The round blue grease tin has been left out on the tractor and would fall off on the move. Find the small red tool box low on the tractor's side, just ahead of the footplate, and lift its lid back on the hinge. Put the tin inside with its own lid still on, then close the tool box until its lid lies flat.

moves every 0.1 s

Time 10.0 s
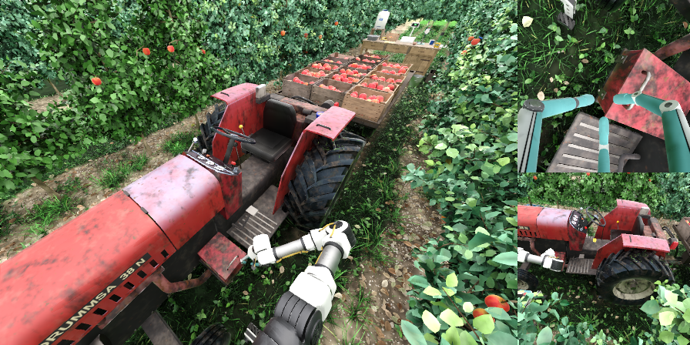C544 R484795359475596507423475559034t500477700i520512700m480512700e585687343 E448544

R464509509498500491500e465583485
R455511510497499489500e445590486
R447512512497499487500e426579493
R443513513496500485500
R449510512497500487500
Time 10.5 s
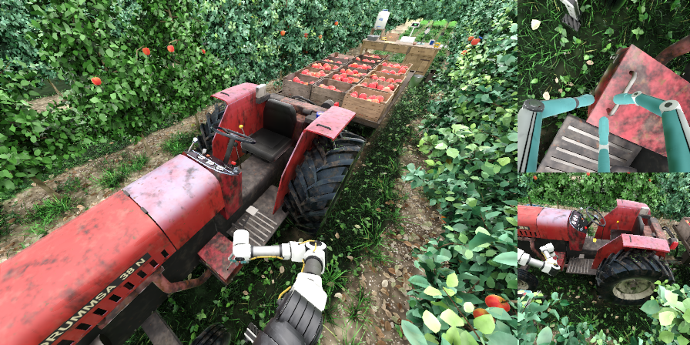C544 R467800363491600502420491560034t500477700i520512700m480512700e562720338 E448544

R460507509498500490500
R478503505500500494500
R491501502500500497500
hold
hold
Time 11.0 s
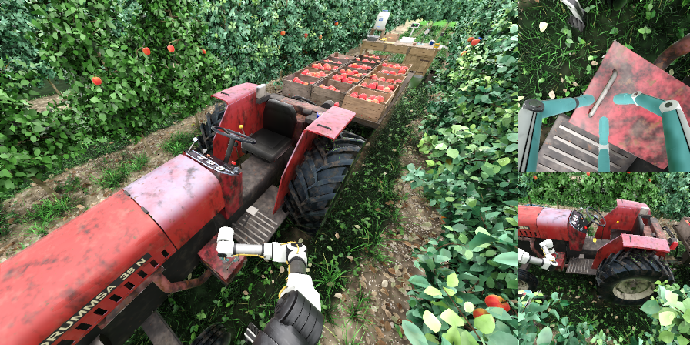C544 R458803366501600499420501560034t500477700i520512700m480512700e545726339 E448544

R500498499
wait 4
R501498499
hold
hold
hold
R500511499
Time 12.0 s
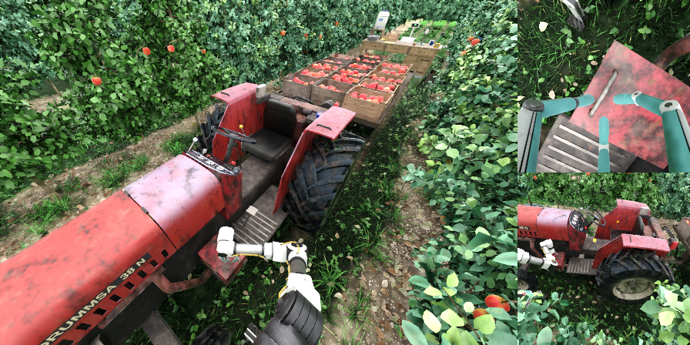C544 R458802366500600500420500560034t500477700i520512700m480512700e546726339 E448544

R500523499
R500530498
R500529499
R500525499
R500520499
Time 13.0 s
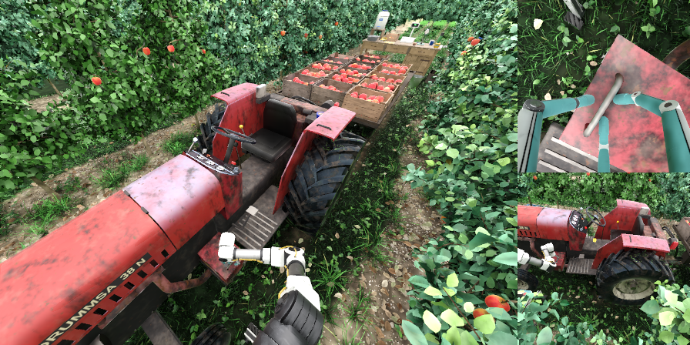C544 R458817366500600500420501560031t500479700i519511700m482511700e543730336 E448544

Rt500505500m504497500
Rt500505500i496497500m505497500
Rt500505500i496497500m505498500
Rt500505500i496497500m505498500
Rt500505500i496497500m505497500
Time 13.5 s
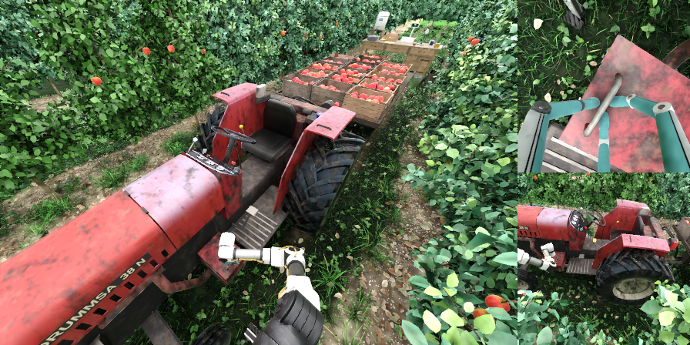C544 R458817366500600500420500560016t500486700i513507700m488507700e543730336 E448544

Rt500505500i496498500m504497500
Rt500505500i495498500m504497500
Rt500505500i495498500m505497500
Rt500505500i496497500m505497500
Rt500502500i496497500m504498500
R500497499501500500500t500502499i499499499m502499499
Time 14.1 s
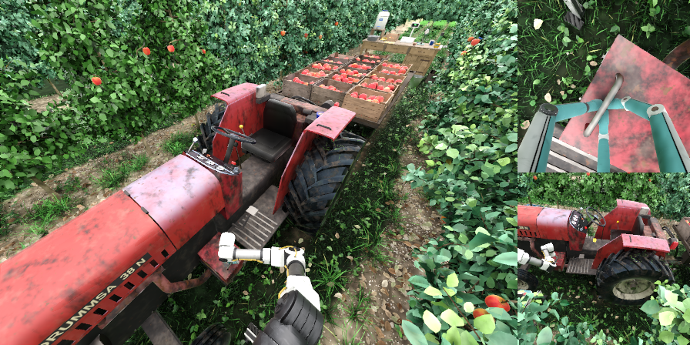C544 R458817366500600500420500560000t500493700i506503700m495503700e543730336 E448544

R498491497504500499500t500514494i483491492m517490491
R496484493508500497500t500531484i464479477m537479476
R492476487512500495500t500545473i448470460m552470459
R487468482516499493500t500545473i449470460m552469459
R482465477519499492500
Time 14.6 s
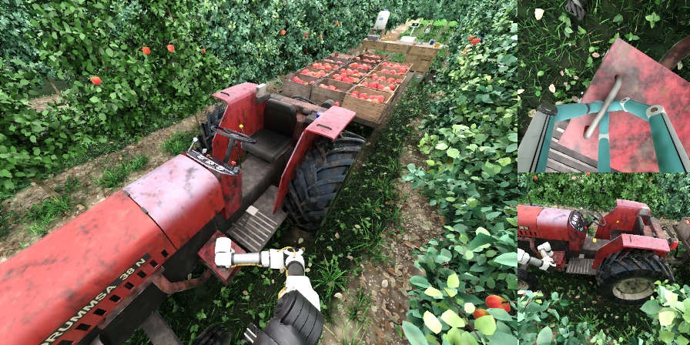C544 R457812363506599512420498560000t500496698i503503698m497502699e542731334 E448544

R478466472520499492500t500542475i450470461
R475469467521499491500
R472474464522498491500
R470480461522497491500
R469486461521497491500t500540477i461469466m555476460
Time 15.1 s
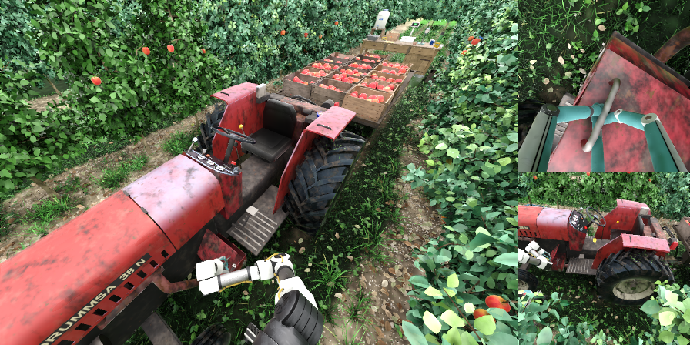C544 R450802354517591538418492556008t500503694i483503691m496490695e526737329 E448544

R475491467517499493500t500532481i475473475m547489471
R476494470513499498500i476473476m547490471e464497498
R480496475510499500500t500533481i477473478m547491472e464472527
R485498480509500501500e463460538
R488500483509501501500t500534480i477473478m547493472e463463530
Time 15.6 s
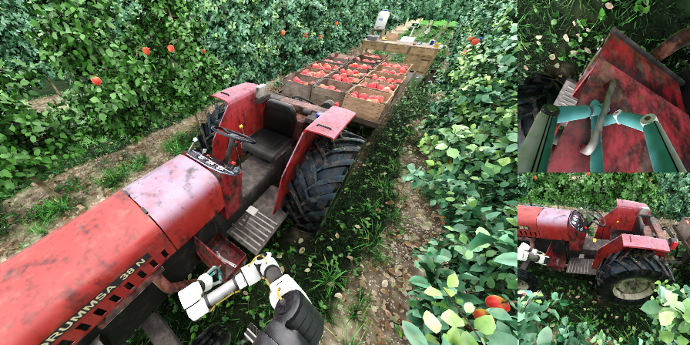C544 R442799344525578557413491549012t500503695i480501688m500486694e508733331 E448544

R486502480510501501500t500535479i477474478m547493471e457469517
R483505476511500500500m547493471e451472506
R484506476510500501500i477473477m547494472e454478499
R486506480509500502500i477472478m547495472e464484495
R490504485e480492496
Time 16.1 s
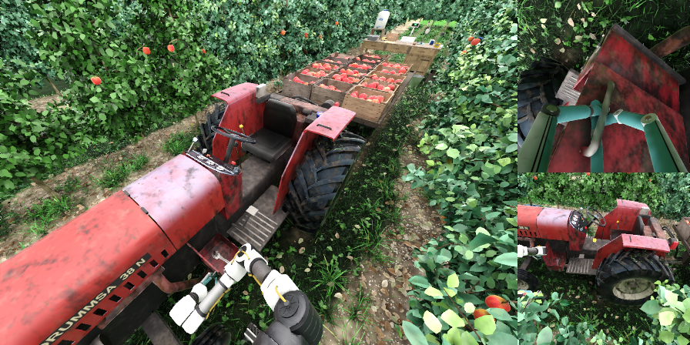C544 R438801339530566569411492546012t500503695i481502688m500486694e488721334 E448544

Ri476471476m547497473
hold
Ri475470475m547498473
hold
Ri475469474m548499474
R495498492
R494495488i475468473m548501474e496495502
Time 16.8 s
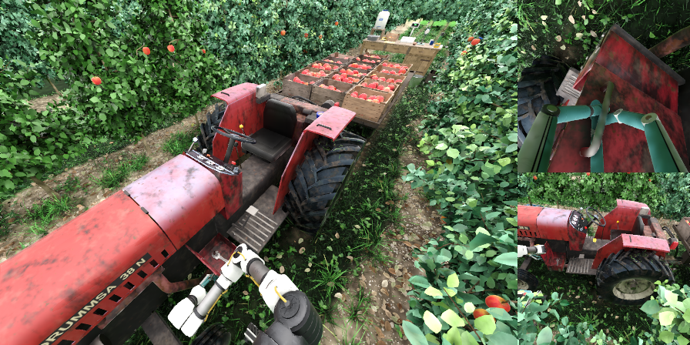C544 R437801338530565570411492545011t500503695i482502688m501486694e485720333 E448544

R493494487t500518491i485485489m526498489e493492502
Rt500500499i499500500m500499500
Rt500499500i500501500m499501500
Rt500499499i501501500m499502500
Rt500499499i502501500m499503500
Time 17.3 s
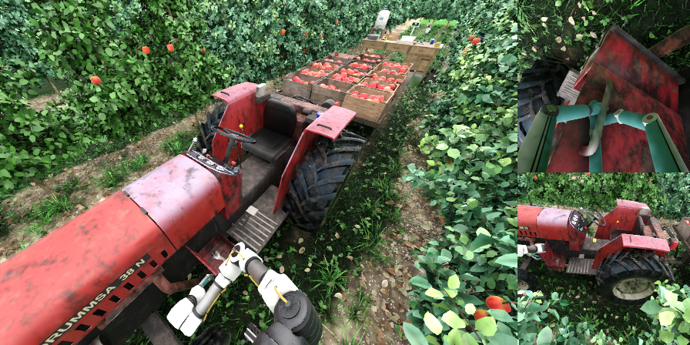C545 R437801337531565569412492547011t500501696i482503689m499485694e483718333 E448544

Rt500498499i502501500m498504500
Rt500487502i516504505m488514503
Rt500475503i527507508m479525505
Rt500468505i529507509m473530507
Rt500464505i522507507m470536509
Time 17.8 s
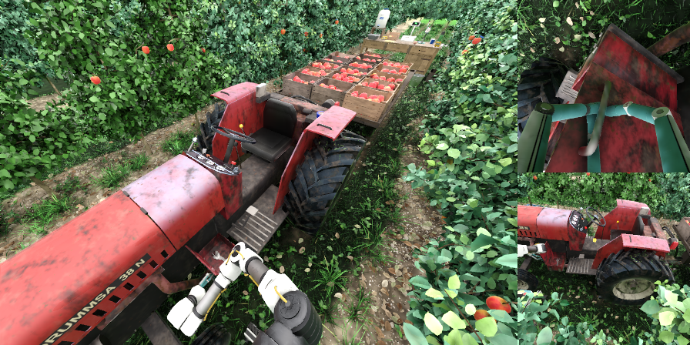C545 R436801335529566569412490547014t500486697i506509696m486495695e483718332 E448544

Rt500484503i512502503m485527505
Rt500506500i506500501m503502500
R501500502t500511500m510494500
Rm509492500
Rm505496500
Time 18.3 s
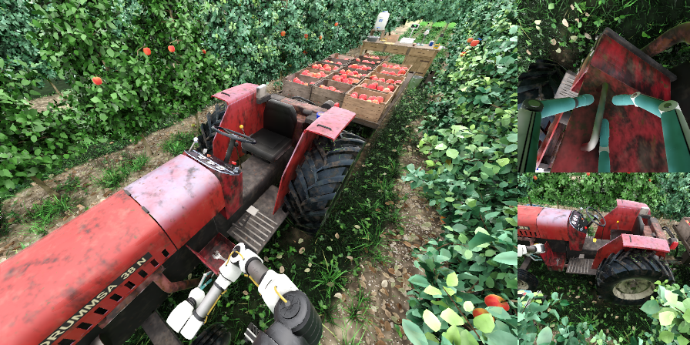C544 R436800336527566570412486546034t500477699i518511699m479513700e484718335 E448544

Rt500501500
R497496494e493495500
R490489485e481487498
R487479480497500502500e477475505
R491468481491501504500e485462519
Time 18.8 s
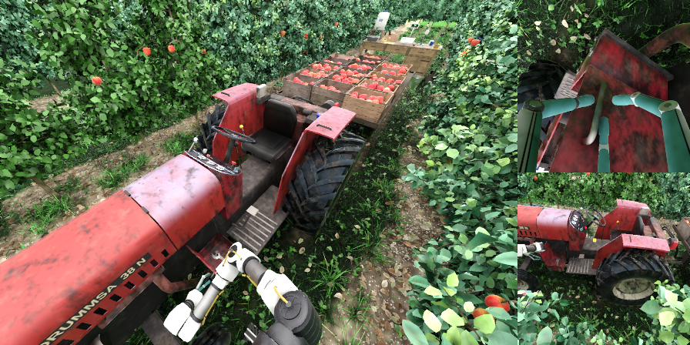C544 R433797332527566570412486546032t500478699i519511699m480512700e480714334 E448544

R499461487485502507500e500451534
R506458493481503508500e513444542
R509458496479503509500e522440543
R510457498479503509500e529442541
R511457498479504509500e539451538
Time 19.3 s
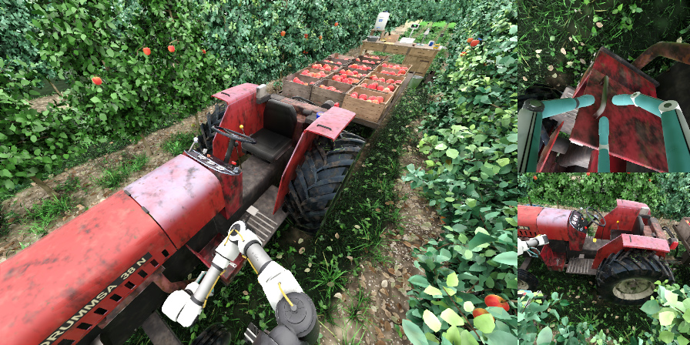C544 R434784328520583552415488551032t500478699i519511699m481512700e484692351 E448544

R512457498479504509500e548463533
R513454501479505509500t500494500i506503500m495502500e557470530
R515449504480506510500t500489500i511506500m490505500e563471526
R517444508482508511500t500484500i514508500m486508500e566470522
R519439512485510511500t500483500i515509500m485509500
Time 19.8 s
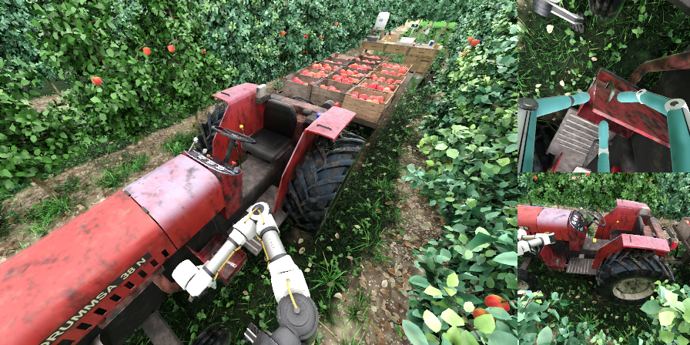C544 R439763327508598521421493561053t500467699i528516699m472516700e508677363 E448544

R521438515488512510500t500483500i515509500m485509500
R521437517491514509500t500484500i515509500m485509500
R522438519494515508500t500489500
R522438520495515507500
R522439520496515507500
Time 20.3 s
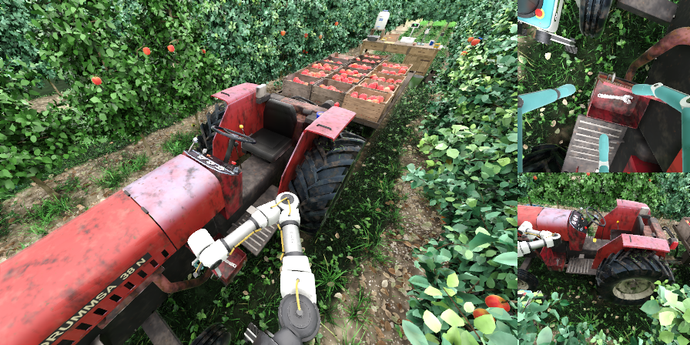C544 R446739333497600507434492575096t500445700i547527699m453527700e533665366 E448544

R522439521496515507500e551476494
R522439520496515507500e549478492
R522438520496515507500e546480490
R522439520496515507500
R522439520496516507500
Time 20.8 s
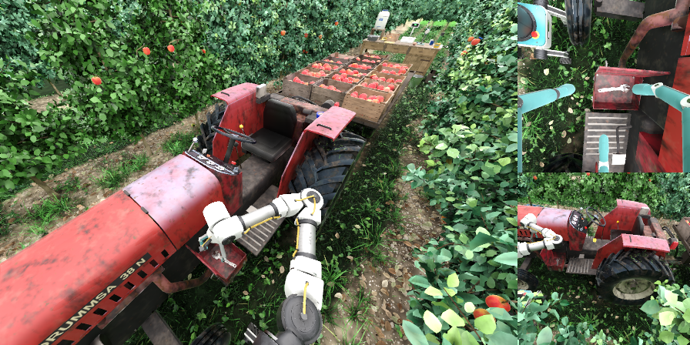C544 R455710343485599503456491589098t500445700i547528699m452528700e553656363 E448544

R522439520496516507500
R522439520496515507500
R522440520496515507500
R521443519496514507500
R518450516497512506500
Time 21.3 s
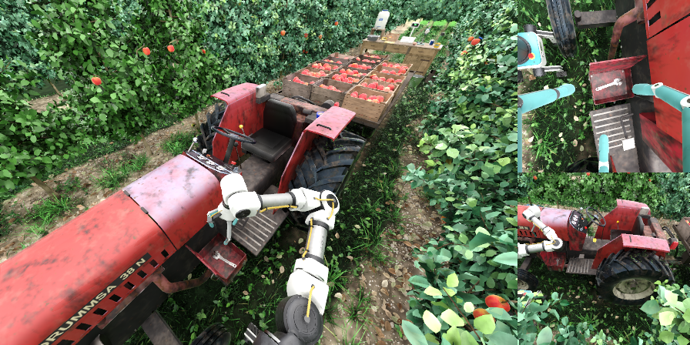C544 R464685352475597501478493597098t500445700i547528699m452528700e564652359 E448544

R514461512498510504500
R509474507498506502500
R504486502499503501500
R502494500
hold
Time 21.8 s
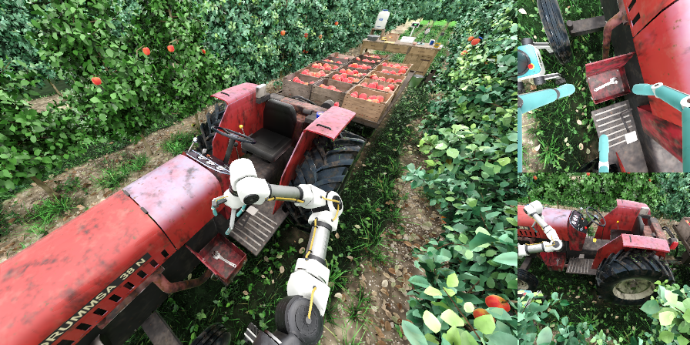C544 R467674356471596501487495599098t500445700i547528699m452528700e567651357 E448544

hold
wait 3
R499499497
hold
hold
hold
